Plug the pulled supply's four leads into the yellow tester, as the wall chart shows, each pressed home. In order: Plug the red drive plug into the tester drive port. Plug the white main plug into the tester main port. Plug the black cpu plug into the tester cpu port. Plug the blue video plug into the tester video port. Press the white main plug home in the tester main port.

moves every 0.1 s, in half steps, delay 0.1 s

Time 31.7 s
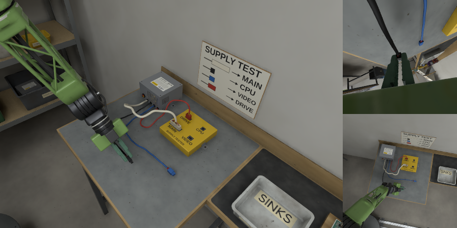C544 R468666365555576465576472559010e382517370

R569454545556528481500
R575462546555528483500
R577470549558528487500
R581476554558528491500
R587482555558528494500
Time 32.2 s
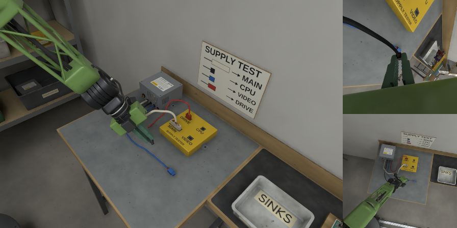C544 R487655377560579490580441514010e380514364

R587488555558526497500
R579496551552522499500
R569498545546520501500
R568500544544518502500
R577508549549520505500
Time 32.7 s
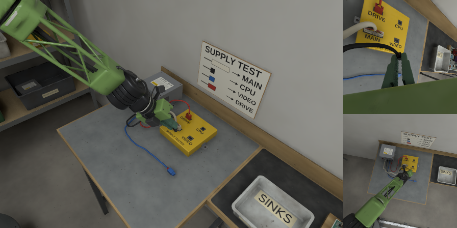C544 R508653391562577514577445467010e388521362

R587516555556522511500
R588526556559522515500
R584534555560522517500
R571544547554520519500
R551544534543516517500
